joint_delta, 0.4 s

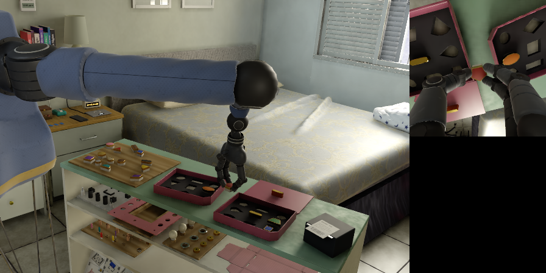R joints 99 71 -117 107 -66 -1 52, 665 -529 87, 7 8 -99, 30 95 9, 22, tips 0 -24 176, 15 21 178, -15 21 178. Torso joints 779. Base. Camera -597 -1172 798, 80 49 -35, 53 -84 5

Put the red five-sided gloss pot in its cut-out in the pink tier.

R496524490444518520405485t500509496i500492497m500493497 B500500500
